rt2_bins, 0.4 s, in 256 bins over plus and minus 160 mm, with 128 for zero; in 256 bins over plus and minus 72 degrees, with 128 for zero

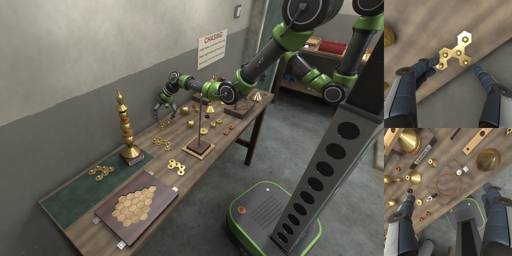R 474 -122 213, 32 6 -95, -32 -93 -17, 126, tips 0 -75 146, 12 74 147, -12 74 147. L 640 370 48, -1 0 -100, 50 86 0, 71, tips 0 60 146, 12 -25 147, -12 -32 147. Base. Camera -238 851 736, 63 -48 -61, -59 -81 2

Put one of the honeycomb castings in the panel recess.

0 128 128 128 128 128 128 0 128 128 128 128 128 128 128 128 128 128 128 122 126 129 128 112 128 128 128 128 128 128 128 128 128 128 128 128
